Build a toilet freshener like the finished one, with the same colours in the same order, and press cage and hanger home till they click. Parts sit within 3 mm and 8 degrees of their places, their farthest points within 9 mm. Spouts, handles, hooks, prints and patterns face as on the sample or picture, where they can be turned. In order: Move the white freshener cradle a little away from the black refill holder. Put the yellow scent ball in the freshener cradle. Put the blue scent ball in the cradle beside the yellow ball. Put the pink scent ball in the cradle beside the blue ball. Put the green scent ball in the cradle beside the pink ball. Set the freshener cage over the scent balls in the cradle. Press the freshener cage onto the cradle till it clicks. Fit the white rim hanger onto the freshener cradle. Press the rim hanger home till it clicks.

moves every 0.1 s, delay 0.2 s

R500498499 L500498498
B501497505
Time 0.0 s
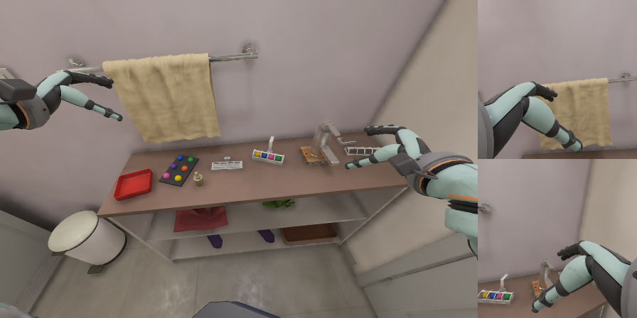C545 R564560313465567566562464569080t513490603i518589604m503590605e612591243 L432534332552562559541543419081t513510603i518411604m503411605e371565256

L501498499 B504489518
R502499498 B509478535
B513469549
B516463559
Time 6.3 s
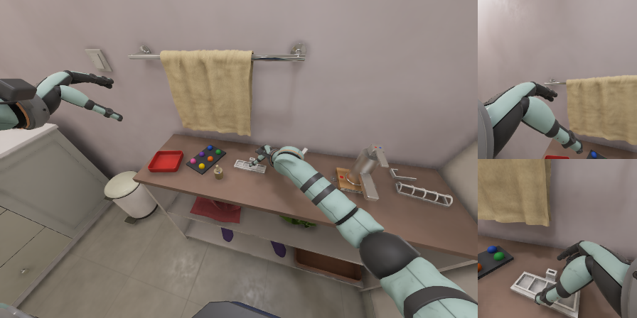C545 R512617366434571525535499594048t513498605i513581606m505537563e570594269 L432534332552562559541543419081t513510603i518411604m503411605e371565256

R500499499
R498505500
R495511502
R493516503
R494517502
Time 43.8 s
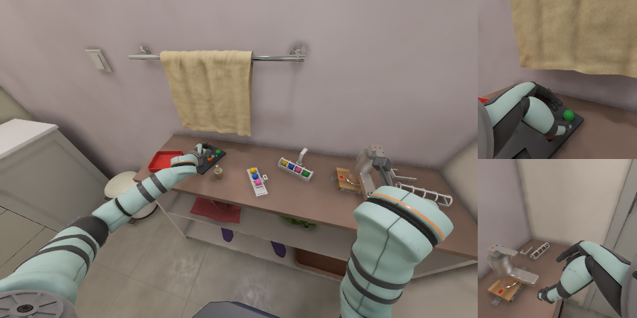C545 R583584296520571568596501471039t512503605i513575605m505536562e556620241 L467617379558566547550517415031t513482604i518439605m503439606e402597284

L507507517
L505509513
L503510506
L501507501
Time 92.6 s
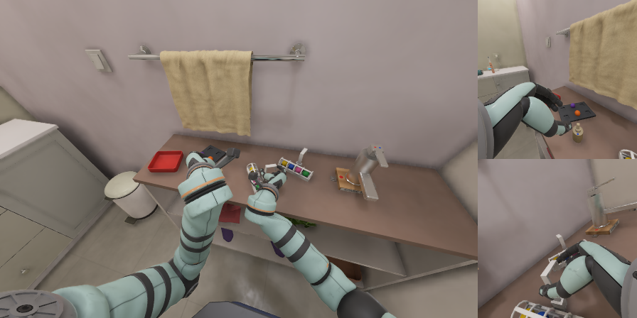C545 R525614348480535592598500521033t513508605i513572605m506536558e557616248 L476582329525570567586516451030t512482604i518440605m503440605e459621267

R501486499499500500500
R502484500496500499500e499496507
R504485501493501498500e499493511
R506490502488501498500e500491513
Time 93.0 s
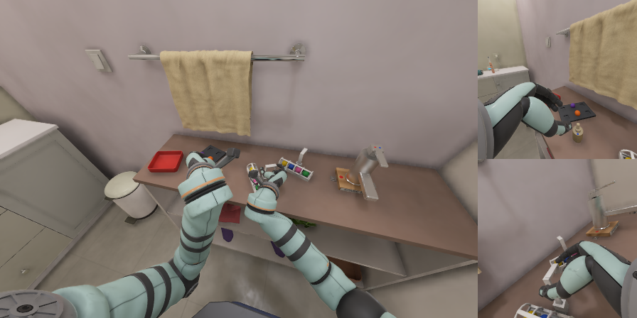C545 R526610348480536591598500521033t513508605i513571605m506537562e557615249 L476582329525570567586516451030t512482604i518440605m503440605e459621268

R506495502486500497500e501489514
R505496502487500497500e501489514
R505496502489501498500e501489513
R505497501491501498500e500491511
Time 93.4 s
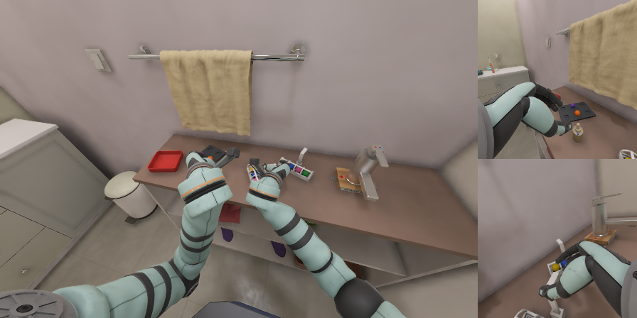C545 R528608349482552583598500521034t513508605i513571605m506537562e557611255 L476582329525570567586516451030t512482604i518440605m503440605e459621267

R503497501493500498500e500494507
R502497500495500499500
hold
hold
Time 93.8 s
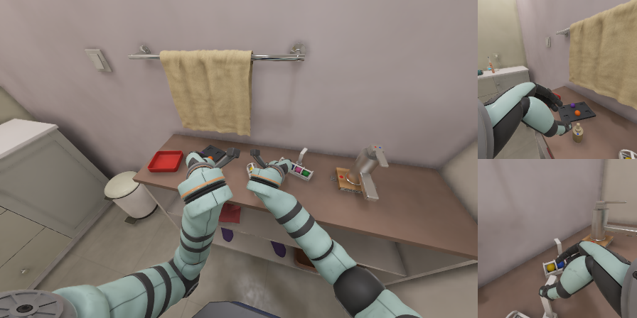C545 R530607349484562577598500520033t513508605i513571605m506537562e557608258 L476582329525570567586516451030t512482604i518440605m503440605e459621267

hold
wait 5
R500501500
R500504500
R500504499
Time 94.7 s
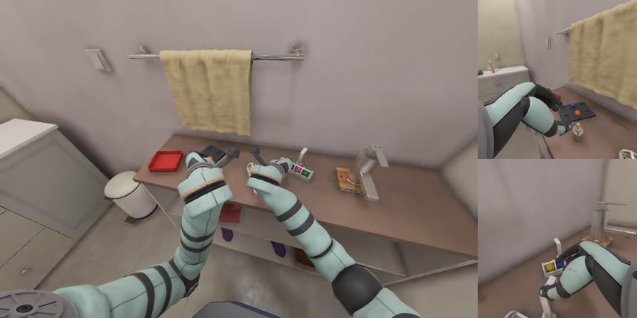C545 R530607349485564575598500520033t513508605i513571605m506537562e556608258 L476582329525570567586516451030t512482604i518440605m503440605e459621267

R500502499
R499501499
R498501498
R498502498
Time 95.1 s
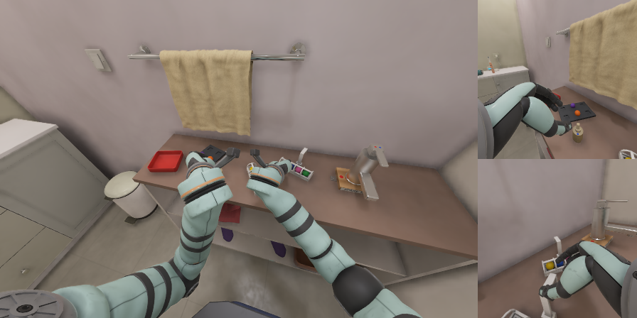C545 R530609350485564575598500520034t513508605i513571605m506537562e556608257 L476582329525570567586516451030t512482604i518440605m503440605e459621267

R499503499
R500504500
R500505500499500499500
R500505500t494500500
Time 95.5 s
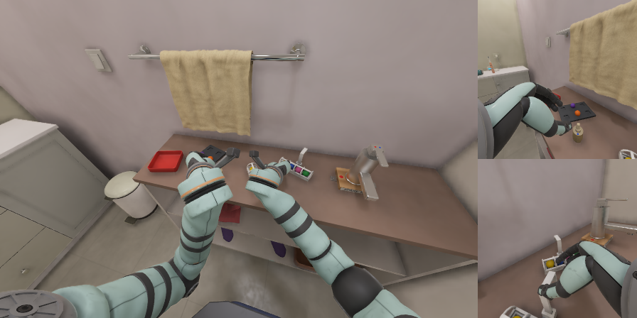C545 R529610350484564575598500520033t516508605i513571605m506537562e556608257 L476582329525570567586516451030t512482604i518440605m503440605e459621268

R500505500t492501500
R501505500t490501499
Rt488501499
Rt486500499
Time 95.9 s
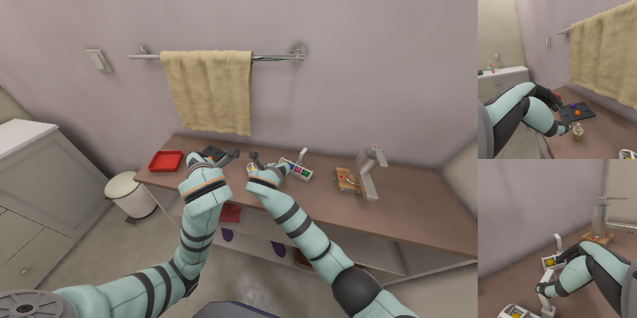C545 R529611350484564575598501520033t520508605i513571605m506537562e556609257 L476582330525570567586516451030t512482604i518440605m503440605e459621268

Rt485499500
Rt483499500
Rt482499499
Rt481499499
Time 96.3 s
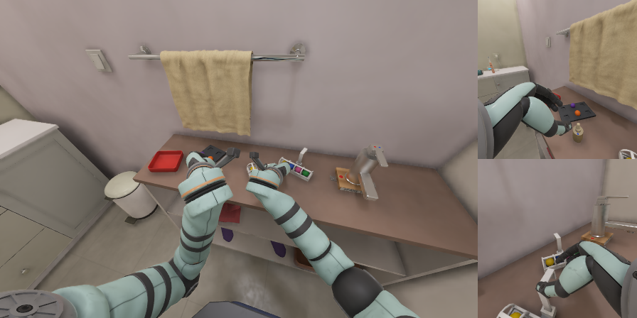C545 R529612350484564575598501520032t520509604i513571605m506537562e556609257 L476582330525570567586516451030t512482604i518440605m503440605e459621268

R500505500t480499498
R500507500t479499498
R500509501t478499498
R500511501t477499498
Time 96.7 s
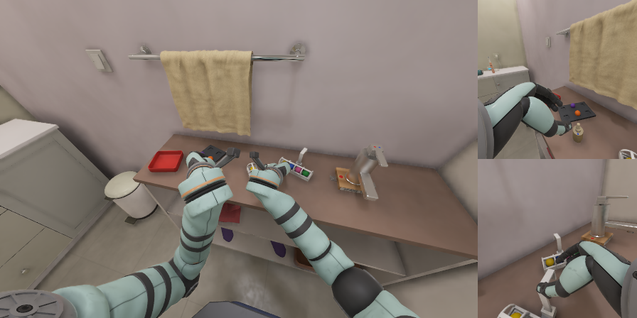C545 R529612350484564575598501520032t519509604i513571605m506537562e556609257 L477582330525570567586516451030t512482604i518440605m503440605e459621268

R501512501499500498500t476499497
R501513502t474499497
R500514503t473499497
R500515503t471500496
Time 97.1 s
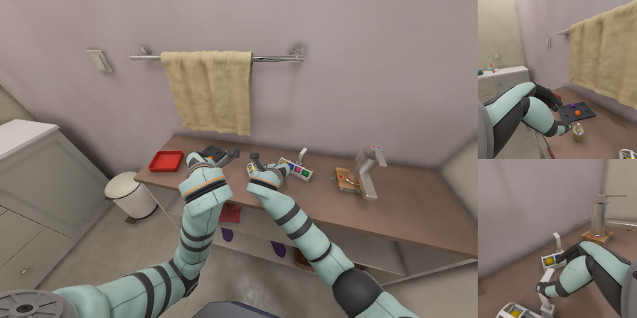C545 R529612350483563576598502520033t520508604i513571605m506537562e556609258 L477582330525570567586516451030t512482604i518440605m503440605e459621269

Rt469500496
R500500502500500500500t468500496
hold
Rt472501495
